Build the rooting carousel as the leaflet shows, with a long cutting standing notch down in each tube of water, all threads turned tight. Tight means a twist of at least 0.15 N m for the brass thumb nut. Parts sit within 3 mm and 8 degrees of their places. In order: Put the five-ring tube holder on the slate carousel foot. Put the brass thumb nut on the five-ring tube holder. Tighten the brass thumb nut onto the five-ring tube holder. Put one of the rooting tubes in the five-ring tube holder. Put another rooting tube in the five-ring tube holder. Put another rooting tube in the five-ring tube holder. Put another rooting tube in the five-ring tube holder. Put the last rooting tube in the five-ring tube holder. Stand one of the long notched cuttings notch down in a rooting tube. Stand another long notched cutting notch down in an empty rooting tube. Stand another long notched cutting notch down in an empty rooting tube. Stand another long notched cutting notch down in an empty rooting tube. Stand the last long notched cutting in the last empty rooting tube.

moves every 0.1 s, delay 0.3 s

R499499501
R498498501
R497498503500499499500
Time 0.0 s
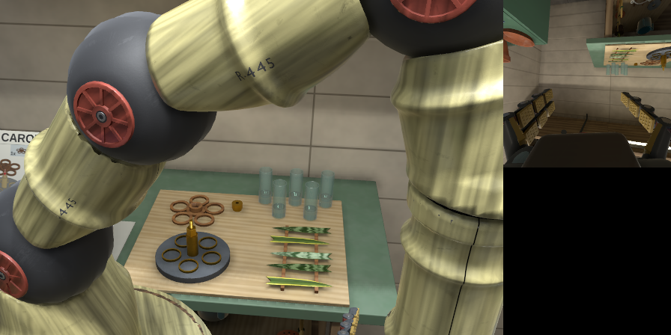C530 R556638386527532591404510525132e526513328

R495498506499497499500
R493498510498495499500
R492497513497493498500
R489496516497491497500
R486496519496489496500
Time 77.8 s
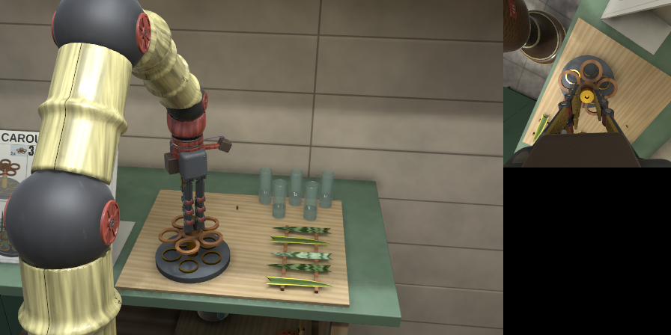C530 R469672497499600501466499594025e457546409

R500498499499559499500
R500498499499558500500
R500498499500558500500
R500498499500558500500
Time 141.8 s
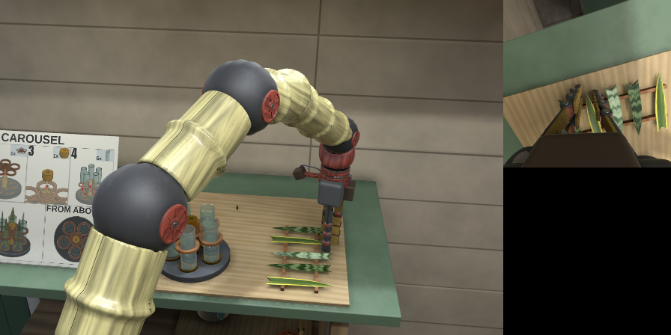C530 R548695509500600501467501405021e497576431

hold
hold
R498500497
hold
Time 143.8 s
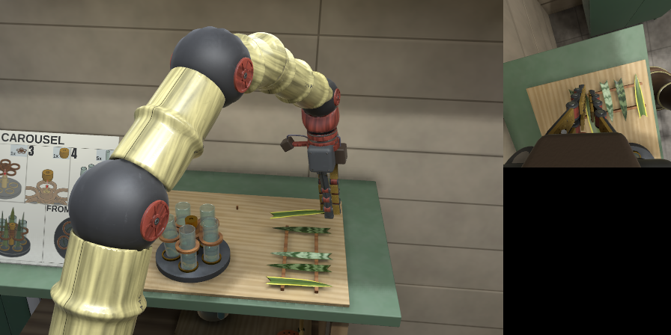C530 R546670508519598501472507404006e486561423

R450476487500497486500
R448481486500497486500
R446486485500498486500
R446486485500498486500
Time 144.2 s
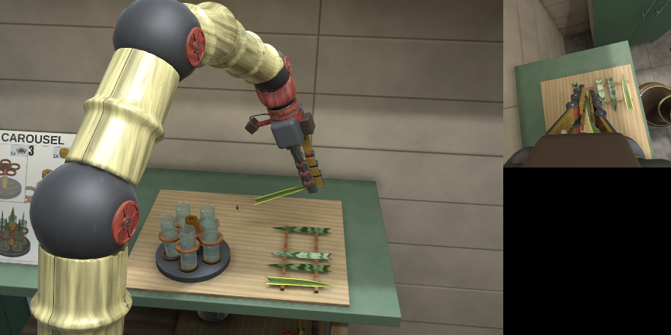C530 R533653505539592503478512403006e470549412

R446487485500497486500
R446487485500497487500
R446487485500497487500
R445487485500498486500
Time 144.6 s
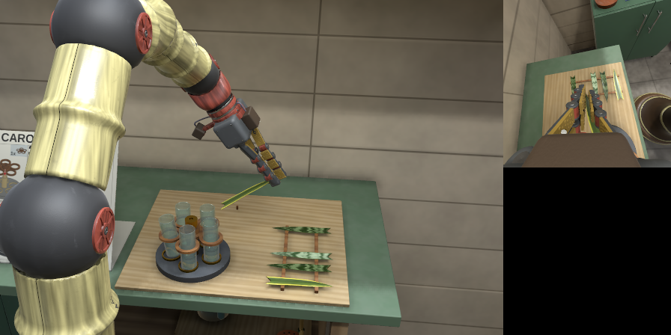C530 R511646500557582505485517403006e457544403

R445487486500498486500
R446487486500498486500
R447487485500498486500
R448488485500498486500
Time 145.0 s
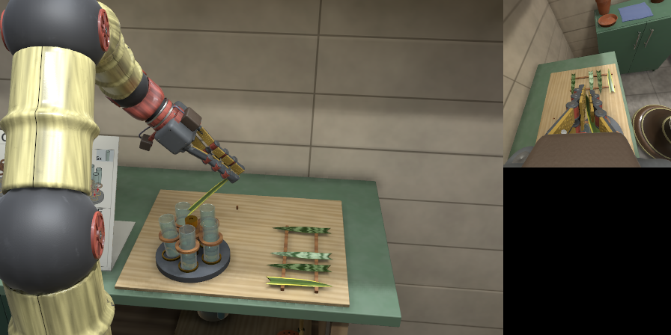C530 R488641495572569508493519402006e447543398

R452489487500498488500
R459492488500498490500
R471494491500499492500
R481497493500499494500
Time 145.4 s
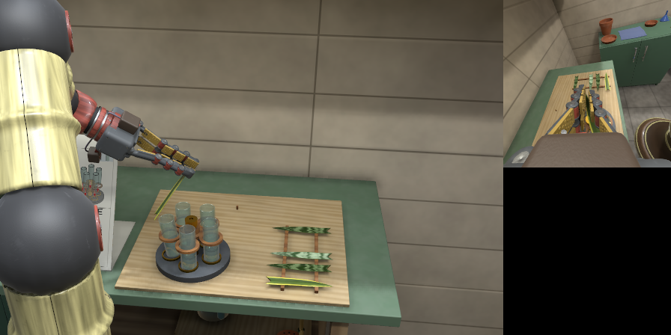C530 R466636490584553512500521402006e437544397

R492499497
Re494500508
hold
R501499499
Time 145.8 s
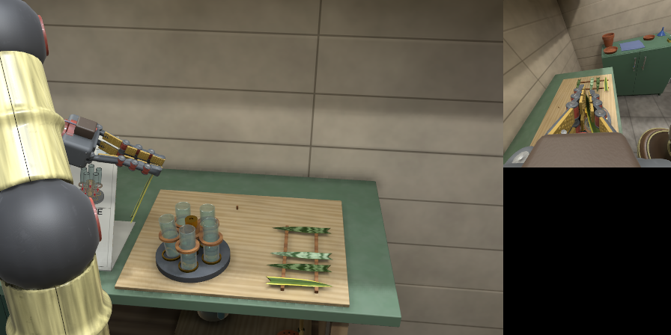C530 R452634486589543514506521402006e430546399

R503500500
R516502508
R530504518
R537504521499500500500
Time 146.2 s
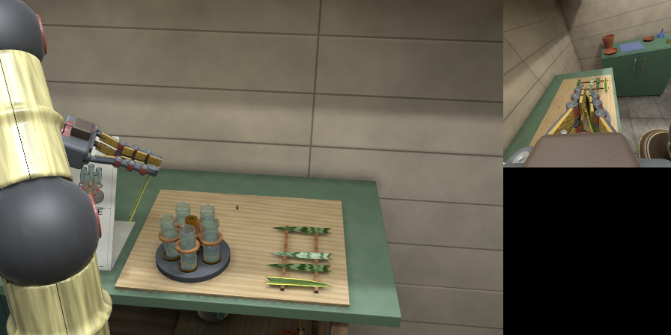C530 R451634486590542514506521402006e429546399

R534503518
R527501512
R521501507
R514503503
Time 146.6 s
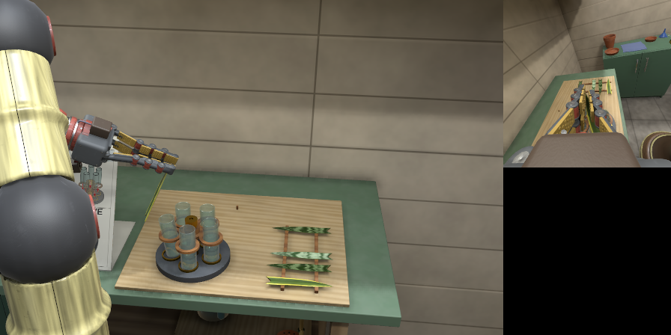C530 R460636492590542513505520402006e432547403

R508505501
R503508500
R500509499500500499500
R492506497502500493500
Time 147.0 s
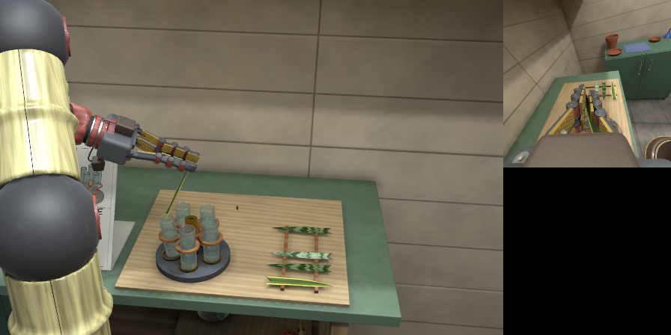C530 R470637496590542514506520402006e435548405

R483502496503500485500
R477504495503500481500
R476509496503500480500
R479514496504500481500
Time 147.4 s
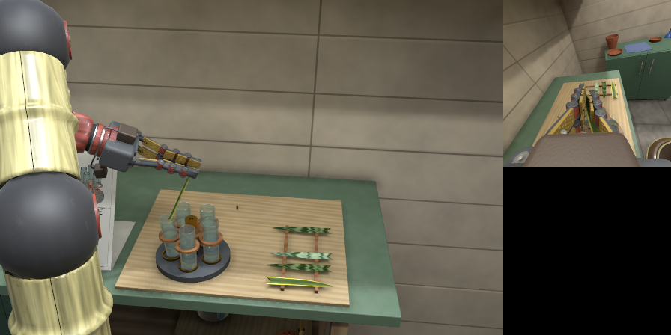C530 R469641495591539514506520402006e433550407

R483520495504500482500
R489526496502500487500
R494529498500500492500
R499524498500500497500
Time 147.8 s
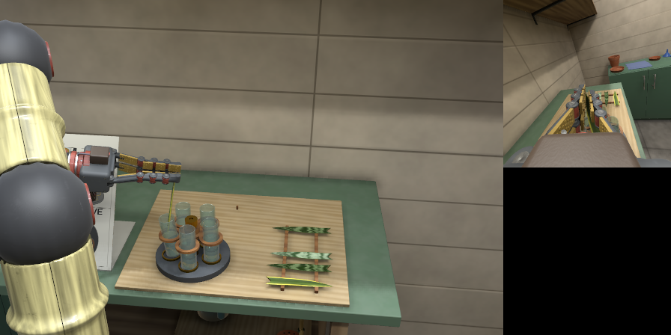C530 R459644494598513515512522403006e423561418

R501517498
R502508498
R501502499
hold
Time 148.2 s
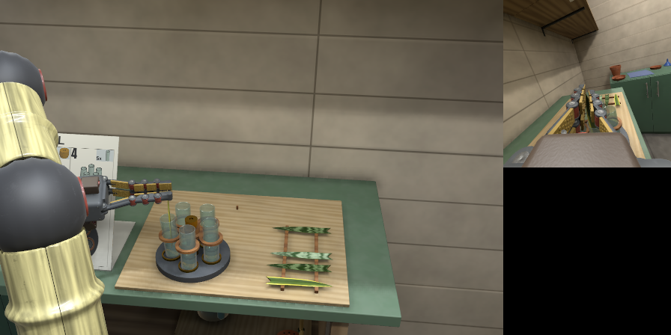C530 R456655494599499515514522404006e416573427

hold
hold
hold
R503499500
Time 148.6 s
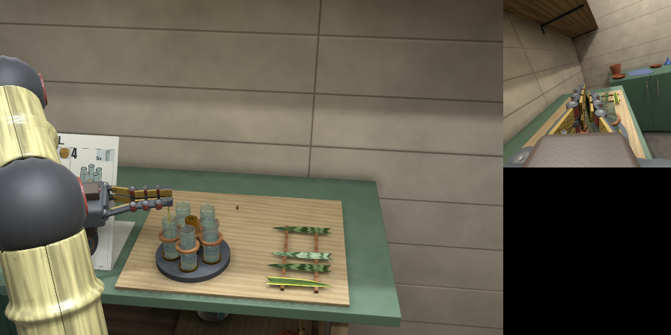C530 R456658493599500515515522404006e416574427

hold
R503499499
R502498499
hold
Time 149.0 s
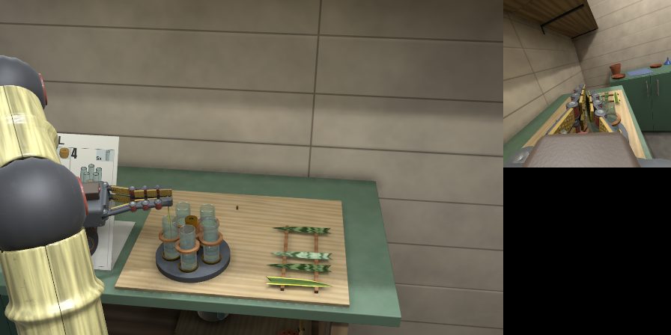C530 R456658494599500515515522404006e416574428

R501499499
R500503500
R499507502
R500507502
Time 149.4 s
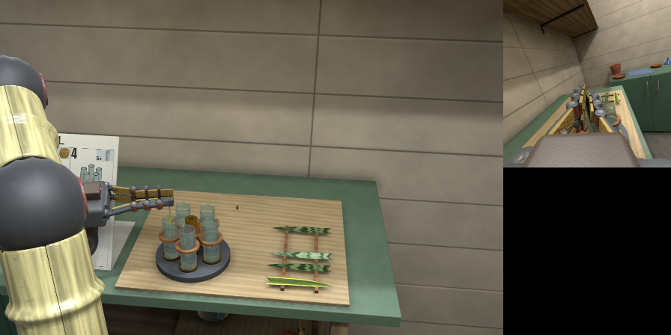C530 R456658494599500515515522404006e416574428

R501505500
hold
hold
R502500499500500500515
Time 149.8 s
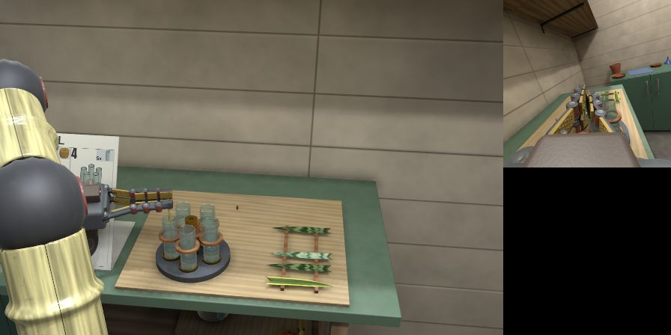C530 R455660494599500515514522404006e415576429

hold
hold
hold
hold
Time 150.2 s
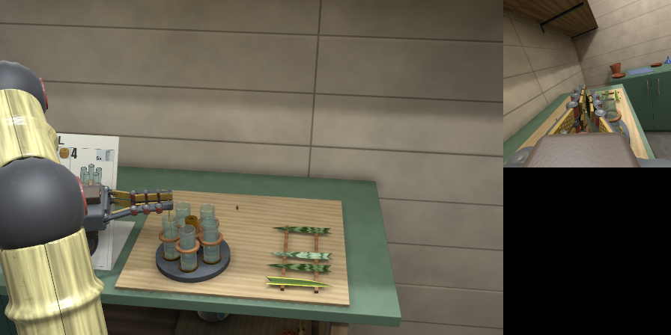C530 R455661494599500515515523404006e415576429

Re497499505
hold
hold
R495499498
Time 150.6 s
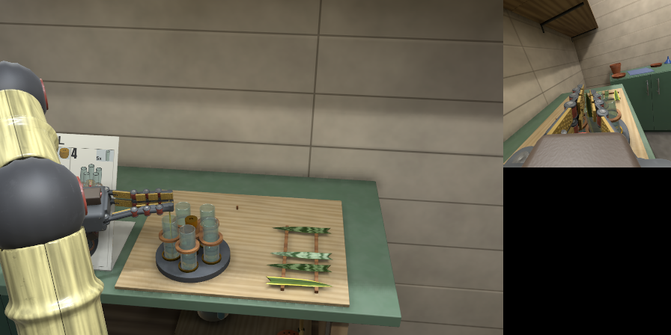C530 R456661494599500515515522404015e415577429

R483499496
R473490495500500505500
R470474494500501512500
R486463492500503517500
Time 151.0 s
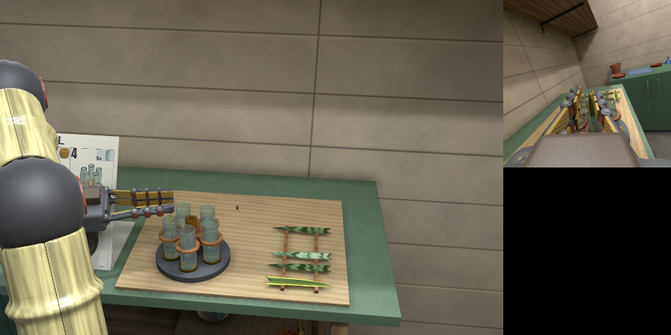C530 R455661494599500515515522404021e414576430

R514466490499503520500
R540480490499503521500
R554495490499503521500
R557507489499504520500
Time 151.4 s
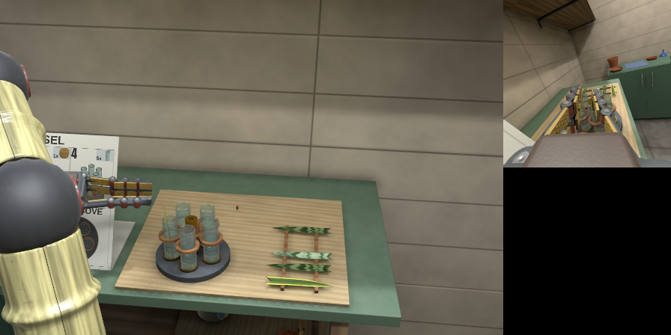C530 R444653492598513514510524404021e413567421

R556511489499503520500
R555513489499503520500
R556513489499503521500
R557513489499503521500
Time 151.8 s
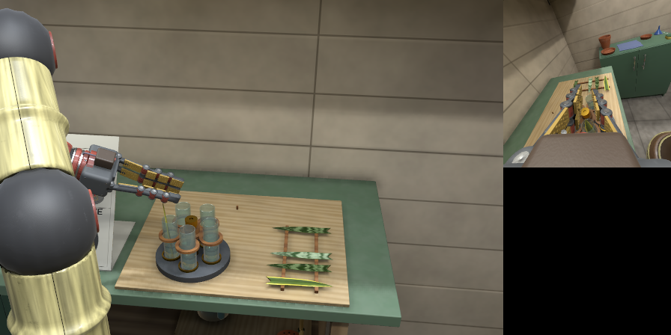C530 R463650488591540510499525403021e430553409

R557512489499503520500
R556513489500503520500
R555513490500502520500
R555512490500502520500
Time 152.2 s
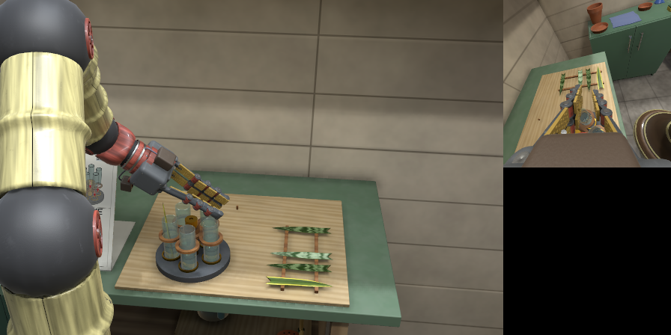C530 R486656483576565506489522403021e445546399

R555512489499503520500
R555513490499503520500
R555515490500503520500
R552520490500502519500
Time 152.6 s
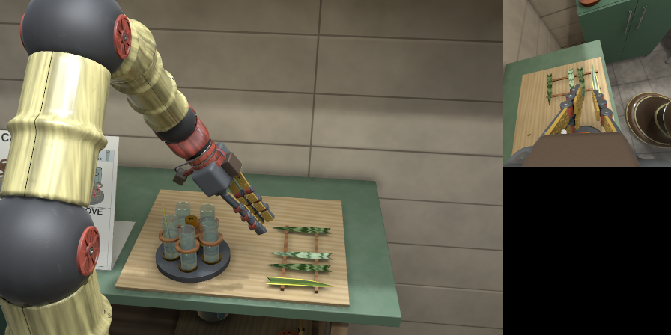C530 R509662479555584503480517404021e456543394

R548526490500502519500
R538533491499502518500
R527537493500502516500
R514534496500502513500
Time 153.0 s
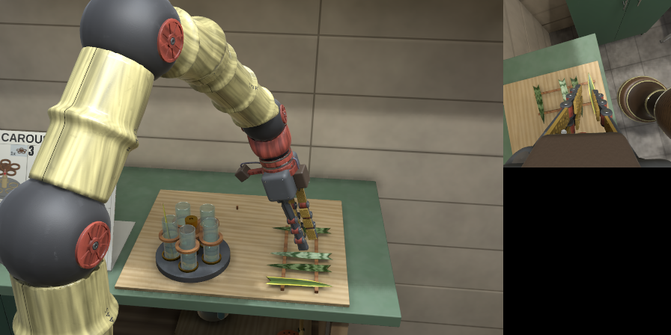C530 R532669475529596501472509405021e470544398

R505526497500502509500
R500515498500501505500
hold
hold
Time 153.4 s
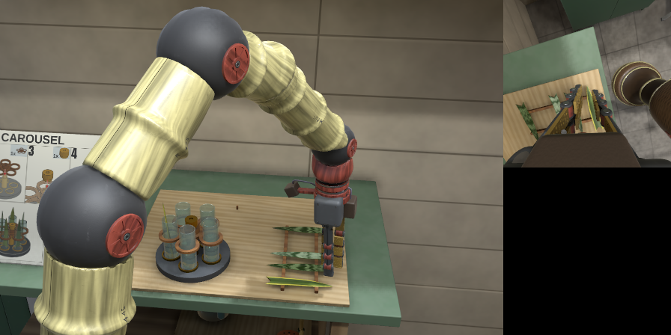C530 R544684472505600500468501405021e488553406

hold
R500499499
hold
R499499499
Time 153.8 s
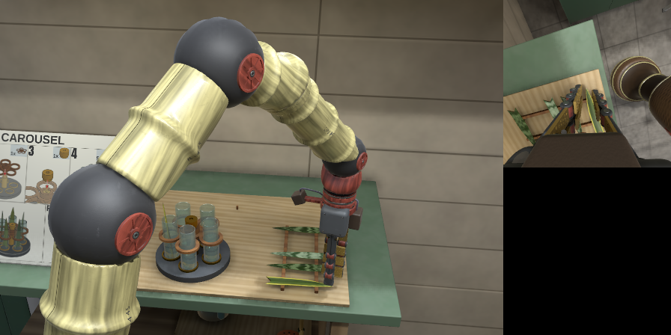C530 R545688472500600500467500406021e491555408

R498499498
hold
hold
hold
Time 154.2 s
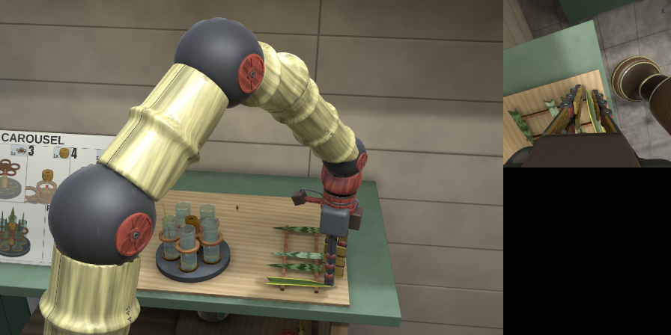C530 R545688472500600500467500406021e491556408

R500508499
R500517499500499500500
R499519498
R499512499
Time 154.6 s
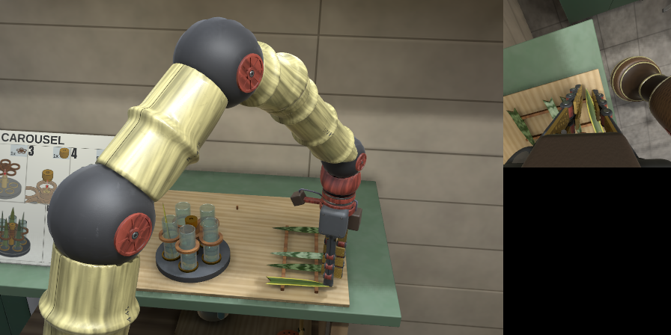C530 R544689472500600500467500406021e491556408

R499504498
R499501498
hold
R499501498500500501479
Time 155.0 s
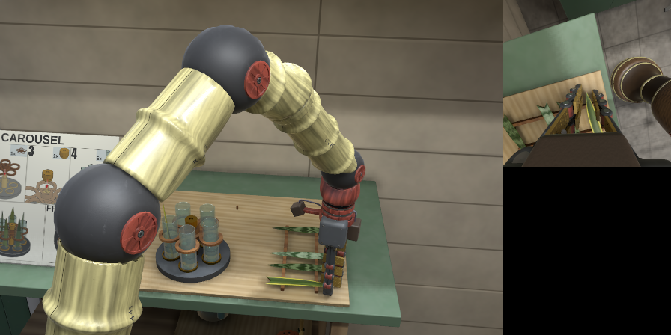C530 R545695472500600500468500405021e493558411

hold
hold
hold
hold
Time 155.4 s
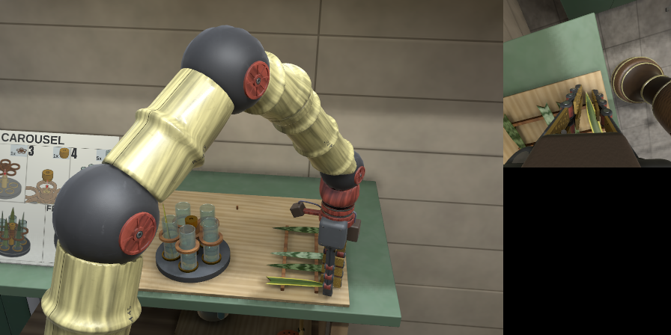C530 R545695472500600500468500405021e493559411

hold
hold
hold
hold
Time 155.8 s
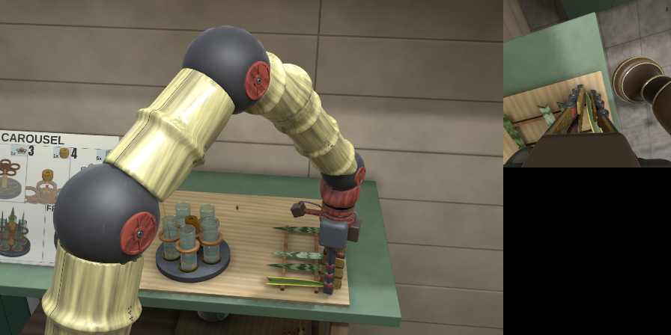C530 R545696472500600500468500405008e493559411

hold
hold
hold
R499489499501498499500
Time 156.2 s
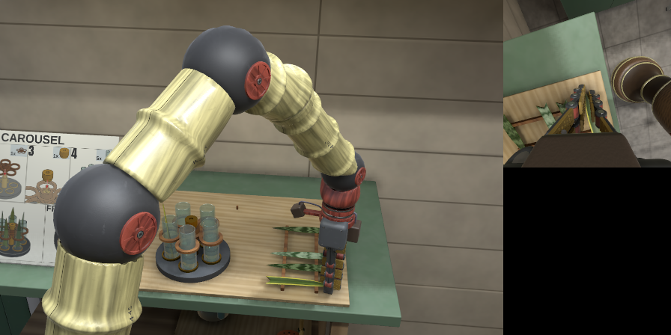C530 R545696472500600500468500405007e493559411

R499479499503495498500
R497471500506490497500
R494472500509486496500
R491474501510484495500
